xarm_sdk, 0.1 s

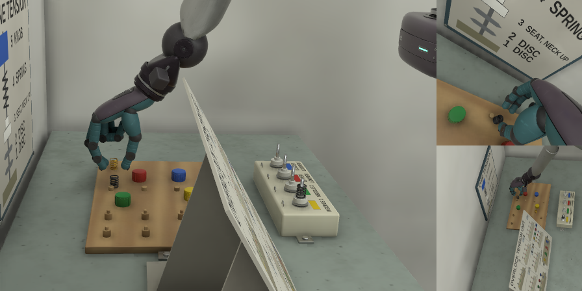R 639 4 48, 0 0 -100, 100 -8 0, 23, tips 15 28 125, 24 65 126, 6 66 126, -10 40 66, -21 39 59. Base. Camera 511 1062 423, -4 -95 -30, -100 3 5
arm.set_servo_cartesian([639.4, 4.0, 47.8, -179.9, -0.3, 85.4])
arm.set_gripper_position(200)
arm.move_thumb(14.9, 28.0, 124.5)
arm.move_index(23.8, 65.5, 125.7)
arm.move_middle(5.7, 65.7, 125.8)
arm.move_ring(-9.9, 40.1, 66.1)
arm.move_little(-21.4, 39.3, 59.4)
base.move(0.0, 0.0, 0.0)

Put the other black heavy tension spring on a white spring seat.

arm.set_servo_cartesian([639.1, 3.8, 46.2, -180.2, 0.1, 85.4])
arm.move_index(23.8, 65.3, 125.7)
arm.move_ring(-9.9, 40.3, 65.6)
arm.move_little(-21.4, 39.5, 59.7)
base.move(0.0, -0.1, 0.0)
